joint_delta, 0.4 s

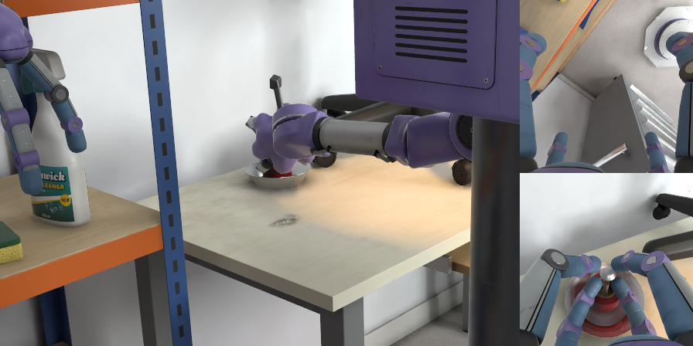R joints 24 -4 61 -58 -41 -148, 827 -350 86, 80 -50 -32, -58 -55 -60, 28, tips 0 -24 178, 23 0 178, 0 24 178, -23 0 178. L joints -18 128 122 -83 64 -77, 444 406 293, 0 0 -100, 0 -100 0, 195, tips 0 110 179, 110 0 179, 0 -110 179, -110 0 179. Camera -427 732 528, 74 -61 -29, -65 -76 -6

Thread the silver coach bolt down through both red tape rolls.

R477491539513490479502t500499501i502500500m501501501r498500500
